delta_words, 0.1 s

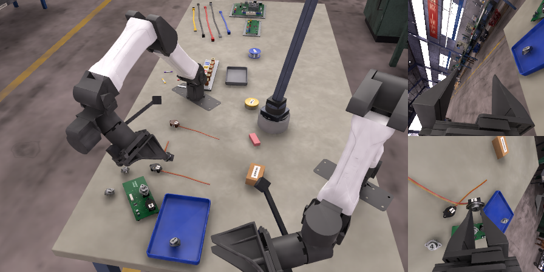R -119 593 583, 59 78 -21, 60 -59 -54, 18. L 18 542 302, -97 7 -22, 1 97 26, 75. Camera 676, -1 67 74, 100 1 0

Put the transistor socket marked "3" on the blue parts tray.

R right 4 down 5 near 19 tipnear 7 ccw 10 tipleft 6 close 10 L right 15 up 1 near 17 ccw 3
